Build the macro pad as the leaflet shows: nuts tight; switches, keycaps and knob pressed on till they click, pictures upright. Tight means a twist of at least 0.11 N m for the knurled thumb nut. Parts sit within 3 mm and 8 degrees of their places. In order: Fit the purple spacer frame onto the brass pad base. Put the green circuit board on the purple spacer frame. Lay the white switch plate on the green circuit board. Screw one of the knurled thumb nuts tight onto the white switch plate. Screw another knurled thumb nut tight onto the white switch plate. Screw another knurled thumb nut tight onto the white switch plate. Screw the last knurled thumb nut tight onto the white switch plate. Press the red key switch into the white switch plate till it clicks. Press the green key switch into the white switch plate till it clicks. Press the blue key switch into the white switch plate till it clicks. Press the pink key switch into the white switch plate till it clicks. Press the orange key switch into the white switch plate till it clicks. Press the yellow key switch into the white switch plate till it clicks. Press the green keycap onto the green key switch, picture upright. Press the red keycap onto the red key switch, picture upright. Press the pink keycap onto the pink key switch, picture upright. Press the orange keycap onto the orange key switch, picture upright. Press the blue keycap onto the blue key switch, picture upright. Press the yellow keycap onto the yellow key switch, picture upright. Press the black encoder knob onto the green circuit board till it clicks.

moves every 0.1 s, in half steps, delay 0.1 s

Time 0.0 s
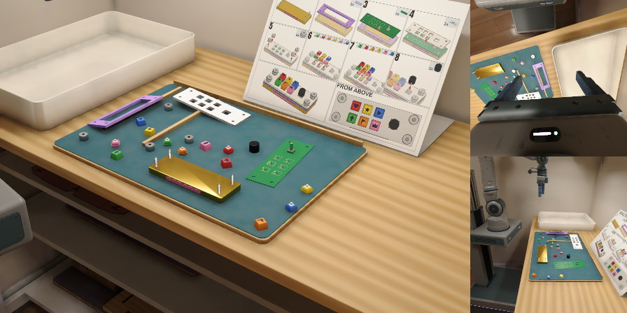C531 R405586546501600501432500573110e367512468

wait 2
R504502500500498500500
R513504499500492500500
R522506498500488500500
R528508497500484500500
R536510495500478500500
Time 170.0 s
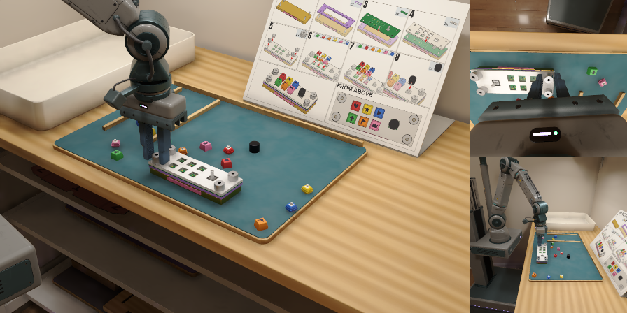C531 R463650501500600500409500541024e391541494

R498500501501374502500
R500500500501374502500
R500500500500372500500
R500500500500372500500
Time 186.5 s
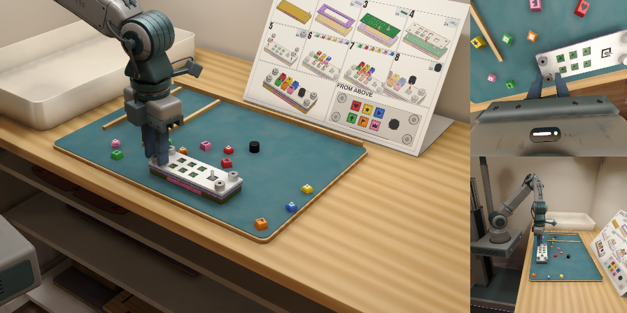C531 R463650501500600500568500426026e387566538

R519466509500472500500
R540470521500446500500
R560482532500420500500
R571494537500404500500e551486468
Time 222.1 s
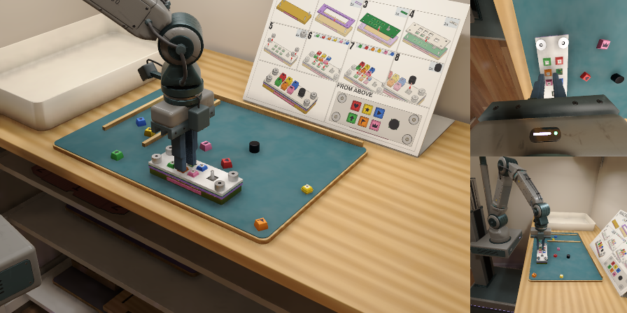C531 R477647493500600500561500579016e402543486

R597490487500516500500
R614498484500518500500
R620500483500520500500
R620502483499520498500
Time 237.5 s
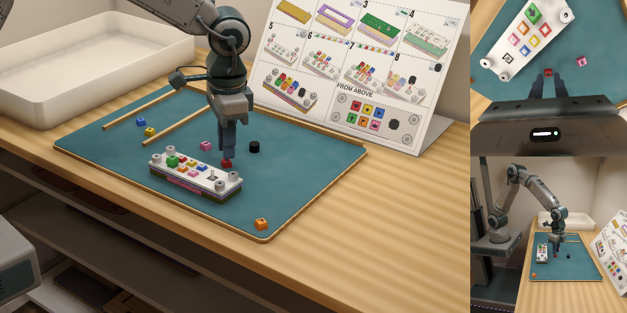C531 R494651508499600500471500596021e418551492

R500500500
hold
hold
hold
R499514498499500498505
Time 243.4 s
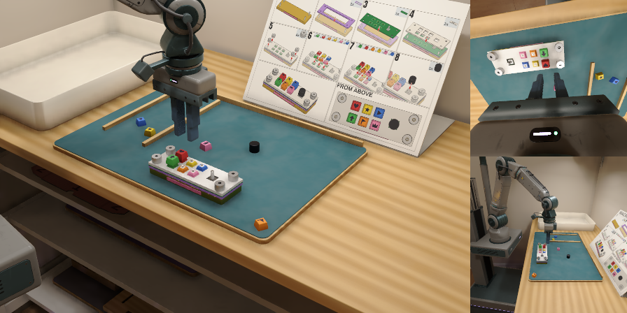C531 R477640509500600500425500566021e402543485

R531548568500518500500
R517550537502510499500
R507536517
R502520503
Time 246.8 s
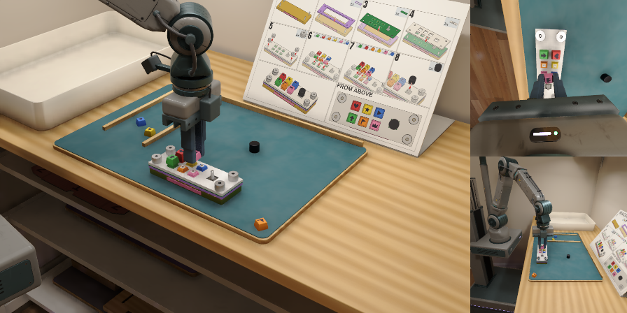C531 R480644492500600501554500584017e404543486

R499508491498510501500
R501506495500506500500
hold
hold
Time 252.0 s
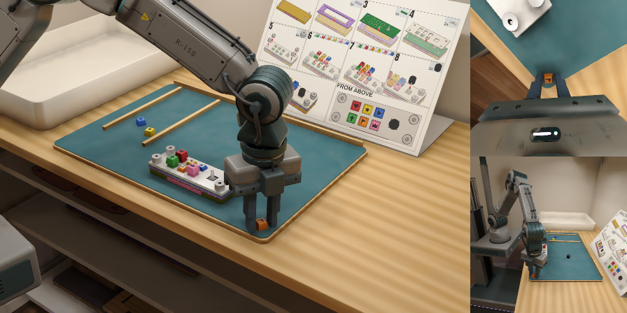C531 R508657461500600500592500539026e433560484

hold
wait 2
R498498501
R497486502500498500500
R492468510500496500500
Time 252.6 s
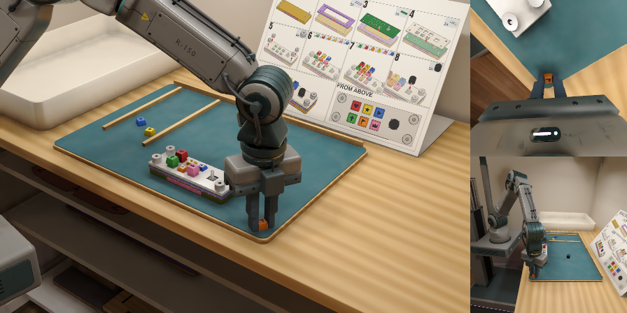C531 R508657461500600500592500539017e433560484

R471446529500486500500
R445438553500476500500
R422450573500466500500
R412472584500462500500
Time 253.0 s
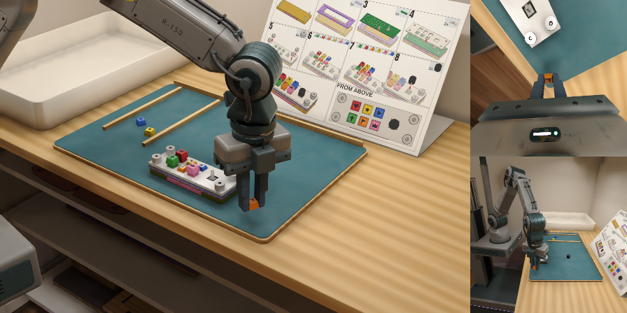C531 R503648466500600500588500547017e424554485

R408490589499458503500
R408496589499460503500
R418500578501464502500
R434502562500472500500
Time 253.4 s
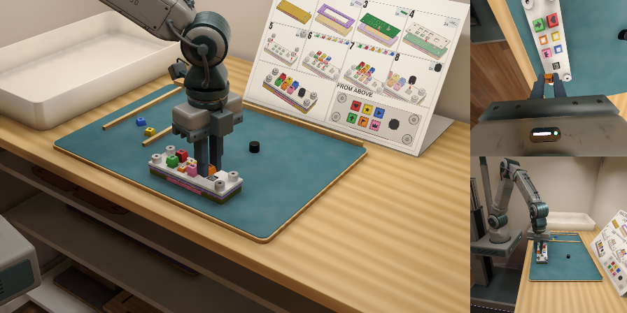C531 R485644484500600500572500569017e407545486

R460506538500482500500
R480510521501490502500
R492510507
R496506505500498500500
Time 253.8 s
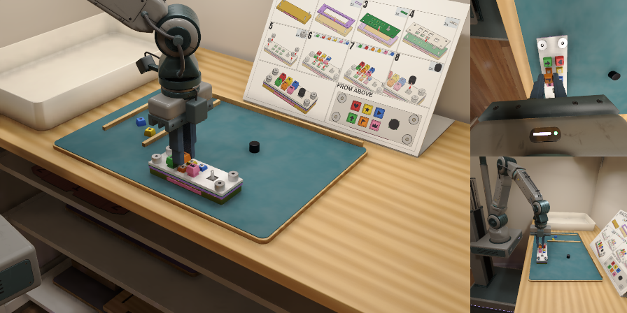C531 R475645493500600500561500579017e400542486

hold
hold
hold
R500504500
R500508500
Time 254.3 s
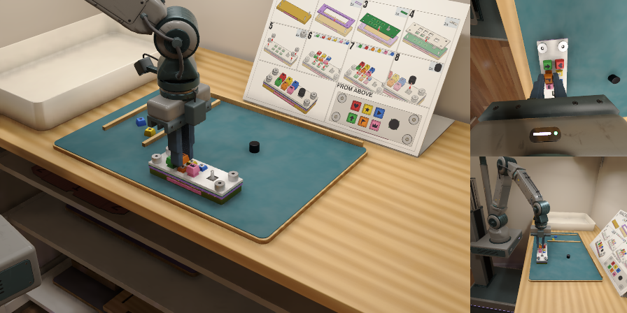C531 R475646494500600500560500580017e400542486

R500512500
R500512500
R500512500
R500510500
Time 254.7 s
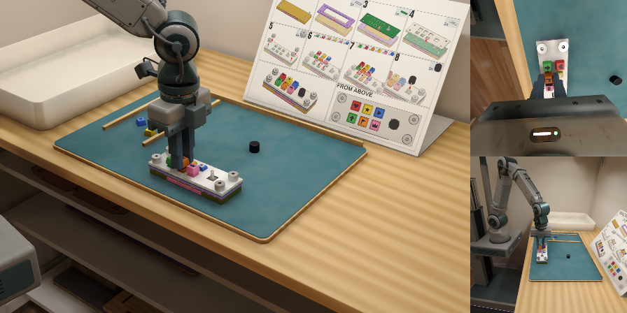C531 R475648494500600500560500580017e401543487

R500512500
R500514500
R500518500
R500518500
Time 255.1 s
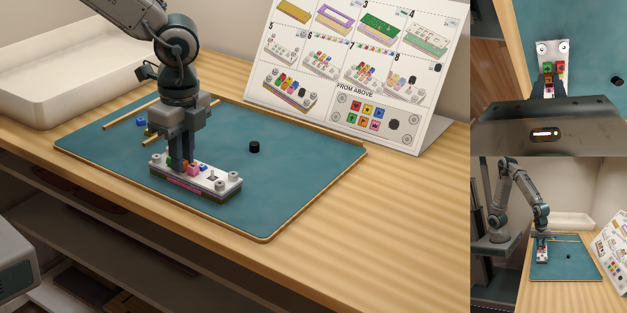C531 R475649494500600500560500580017e402543487

R500512500
R500506500
R500502500
R500498500
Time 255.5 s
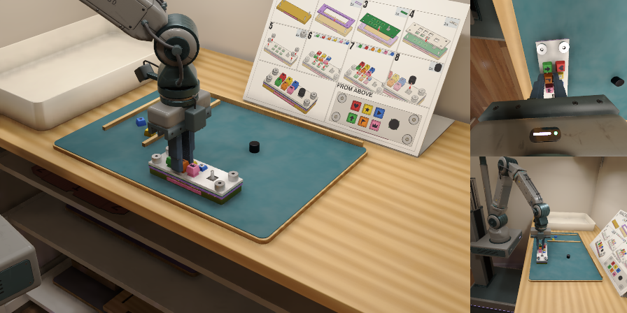C531 R475649494500600500560500580017e402543487

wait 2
R500498500500502500510
R500498500500502500504
R500496500
R501484502
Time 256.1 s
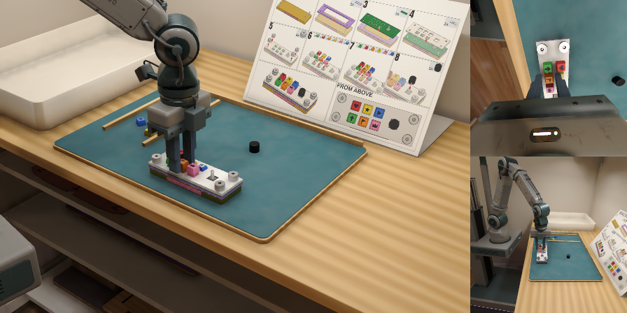C531 R475649494500600499561501579025e401543487

R498470504500496500500
R490456522500486500500
R479454547502474499500
R461468576501458502500
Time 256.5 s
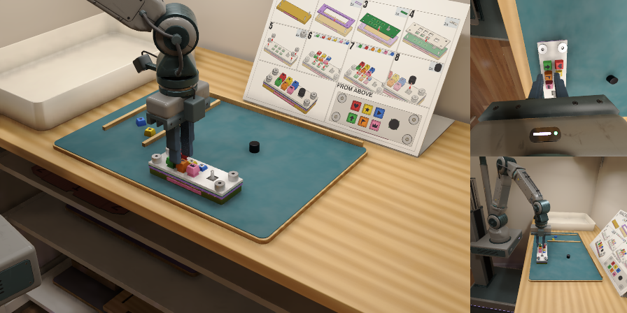C531 R474644495500600500558500582021e398542486

R450488597501444502500
R446500610500438500500
R446500610500438500500
R445500609500438500500
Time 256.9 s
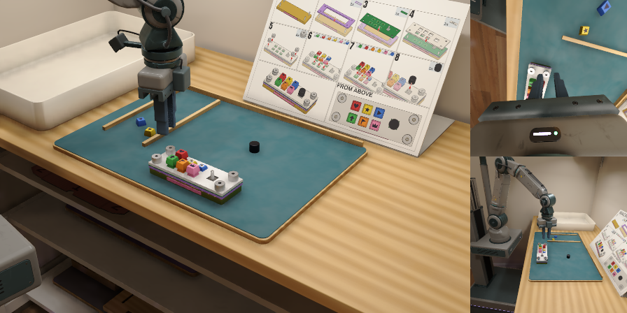C531 R465640514500600500526500597021e393540486

R445504609501438502500
R446512606501440502500
R451524598501444502500
R462540578502456499500
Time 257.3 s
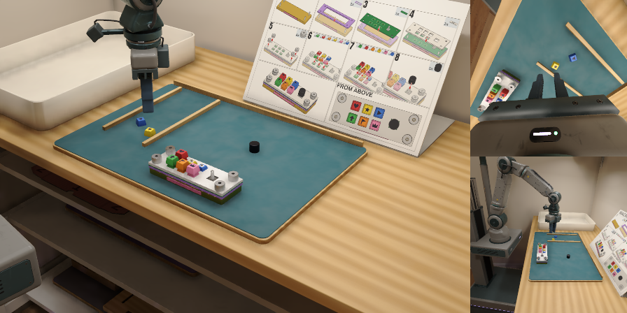C531 R455640536500600500483500598021e392541491

R474548555502468499500
R486540527500482500500
R495526512
R499514503
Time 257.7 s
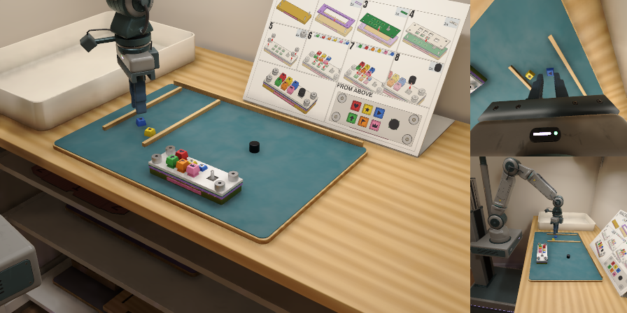C531 R449649548500600500459500591021e395543498

R498510501
hold
hold
hold
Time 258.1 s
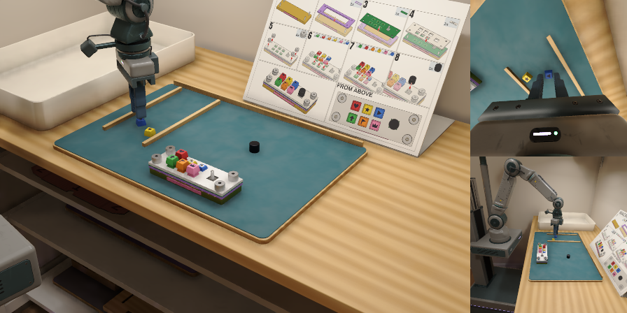C531 R448651549500600500459500591021e395544499

R503512501500500500505
R504526502
R503530501
R502522499
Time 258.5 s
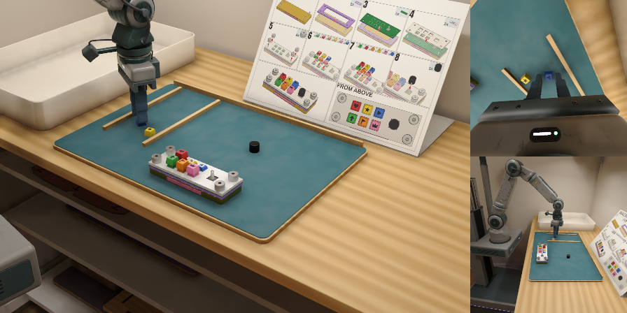C531 R449654549500600500459500591026e397545500

R500514500
R501510502
hold
hold
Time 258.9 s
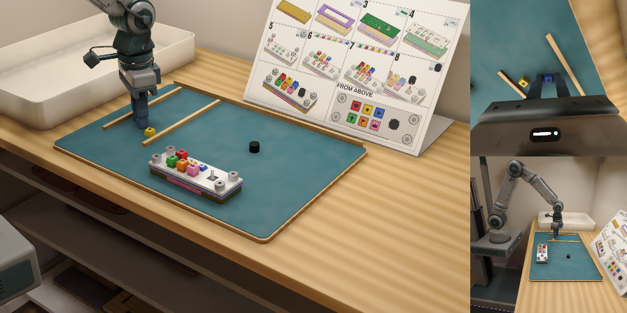C531 R449657549500600500459500591026e398545502

R500502500500500500483
hold
hold
hold
R502492496
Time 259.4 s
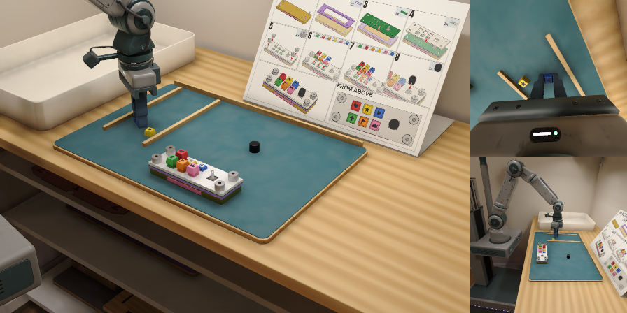C531 R449657549500600500459500591017e398545502

R505476492
R516456476500494500500
R534438447501486502500
R554442417501478502500
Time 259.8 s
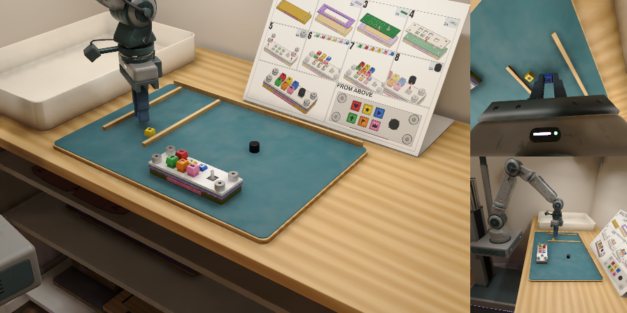C531 R451651546500600500456500590017e397544499

R568462398500474500500
R572486390500470500500
R575496386500470500500
R576500384500470500500
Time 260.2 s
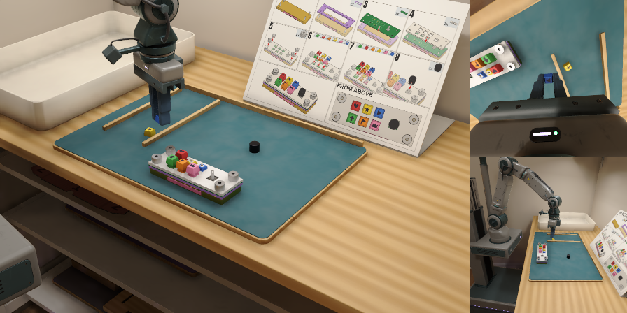C531 R464644525500600501440499580017e397542490

R575500386500470500500
R568500395500472500500
R558500410499476498500
R542504434499482498500
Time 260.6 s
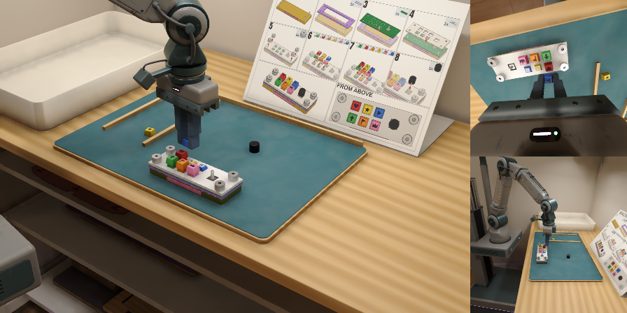C531 R478644503499600501425499567017e403543485

R524508462499488498500
R511512484
R506510494500498500500
hold
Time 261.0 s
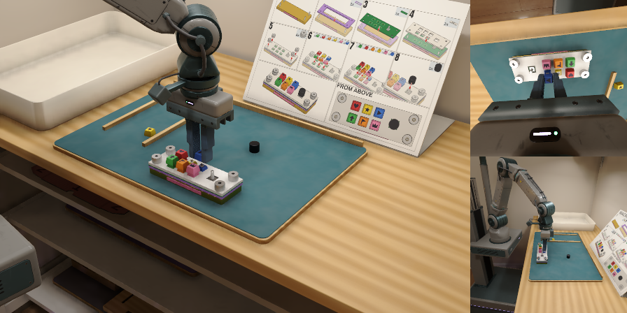C531 R483646495500600500421500561017e407544483

hold
R500500500
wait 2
R499504498500498500500
R499508498
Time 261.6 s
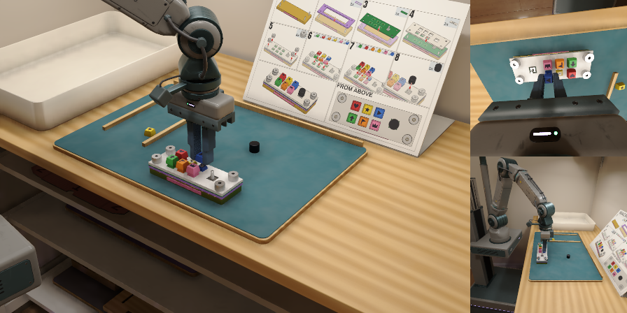C531 R483646495500600500421500561017e408545483

R500510500
R498510501
R498510501
R500510500
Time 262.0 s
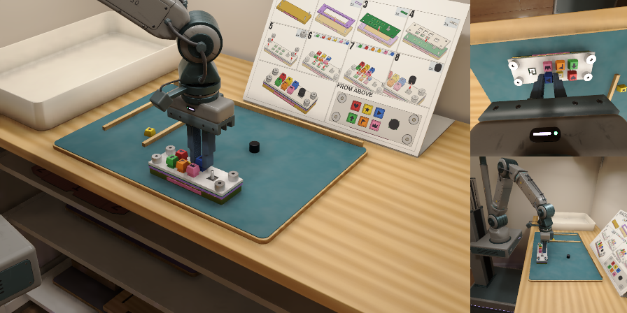C531 R483648495500600500420500560017e409545484

R500512500
R500516500
R500518500
R500520500
